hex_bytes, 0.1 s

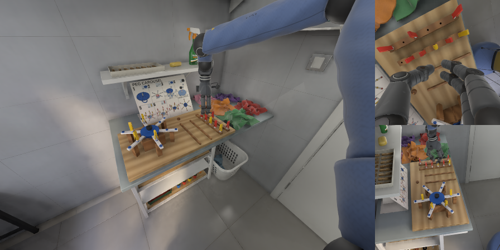R 103 374 685, 4 100 -5, 6 -5 -100, 13, tips 0 -19 177, 15 18 178, -15 17 178. Base. Head -10 35. Camera 515, 0 58 82, 100 0 0

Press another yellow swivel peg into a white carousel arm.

86D7E784D7EE7F387DE95800800800800800800800800800800800800800800
